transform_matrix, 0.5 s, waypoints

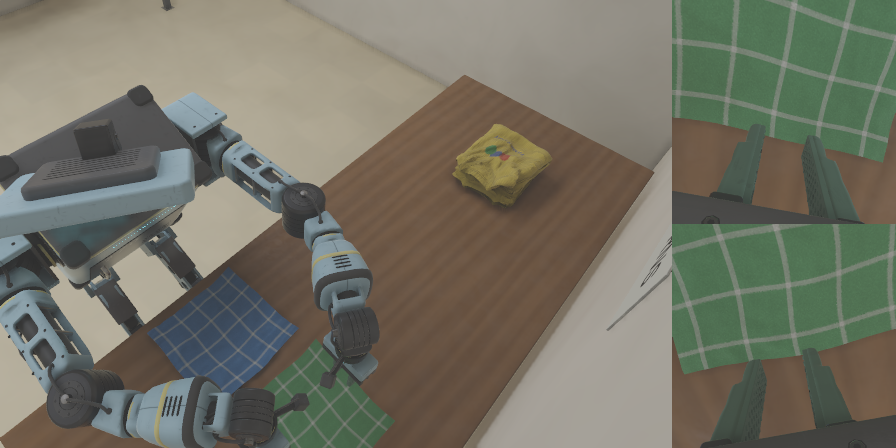R 663 -106 864, 1 5 -100, 100 -9 1, 30. L 685 103 865, -1 -6 -100, -100 8 1, 30. Base. Camera 900 -225 1903, -38 47 -79, 74 67 4
right matrix: 0.086 0.996 0.010 0.663 0.995 -0.087 0.053 -0.106 0.054 0.006 -0.999 0.864; gripper: 0.030
left matrix: -0.082 -0.997 -0.011 0.685 -0.995 0.083 -0.060 0.103 0.061 0.006 -0.998 0.865; gripper: 0.030
base: 0.000 0.000 0.000

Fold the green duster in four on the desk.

right matrix: 0.083 0.996 0.015 0.672 0.995 -0.083 0.054 -0.103 0.055 0.011 -0.998 0.834
left matrix: -0.085 -0.996 -0.008 0.693 -0.995 0.085 -0.059 0.105 0.059 0.003 -0.998 0.829
